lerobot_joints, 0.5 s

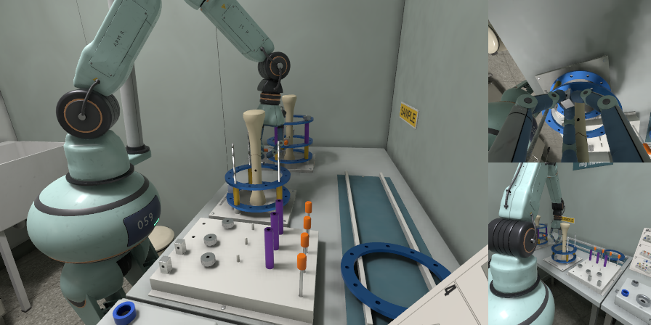R joints -30 26 106 -3 52 80, 384 219 104, -12 -7 -99, 67 -74 -3, 13, tips 0 -16 146, 10 5 145, -13 7 146. Torso joints 313. Base. Camera 560 -535 349, -29 90 -33, 96 29 -6
{"j1.pos": -29.7, "j2.pos": 25.7, "j3.pos": 106.5, "j4.pos": -3.4, "j5.pos": 51.6, "j6.pos": 79.7, "grip.pos": 9, "thumb_x.pos": 0.0, "thumb_y.pos": -16.1, "thumb_z.pos": 145.6, "index_x.pos": 10.5, "index_y.pos": 5.2, "index_z.pos": 144.7, "middle_x.pos": -13.5, "middle_y.pos": 7.0, "middle_z.pos": 146.0, "t1.pos": 313.2, "forward.pos": 0.0, "left.pos": 0.0, "turn_left.pos": 0.0}

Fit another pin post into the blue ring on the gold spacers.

{"j1.pos": -29.7, "j2.pos": 26.9, "j3.pos": 106.9, "j4.pos": -3.5, "j5.pos": 50.0, "j6.pos": 79.8, "grip.pos": 0, "thumb_x.pos": 0.0, "thumb_y.pos": -5.1, "thumb_z.pos": 140.0, "index_x.pos": 7.2, "index_y.pos": 1.4, "index_z.pos": 142.6, "middle_x.pos": -3.9, "middle_y.pos": -3.7, "middle_z.pos": 139.7, "t1.pos": 313.2, "forward.pos": 0.1, "left.pos": 0.2, "turn_left.pos": 0.0}
